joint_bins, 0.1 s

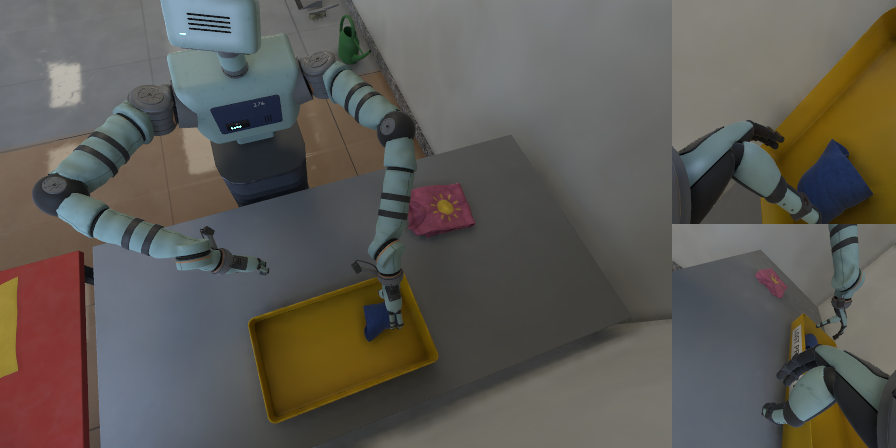R joints 99 64 -94 103 123 -41 -11, 514 -106 133, 0 1 -100, 34 94 1, 34, tips 12 16 104, 18 62 105, 4 63 105. L joints 107 45 -120 64 89 -31 69, 730 218 121, 14 0 -99, -99 0 -14, 81, tips 13 11 103, 18 -89 104, 3 -90 105. Torso joints 214. Base. Camera 785 12 998, -36 16 -92, 31 95 4

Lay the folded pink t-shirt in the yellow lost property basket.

129 127 127 128 127 128 129 107 128 128 128 128 128 128 128 128 128 128 129 128 129 128 129 128 255 128 128 128 128 128 128 128 128 128 128 127 132 128
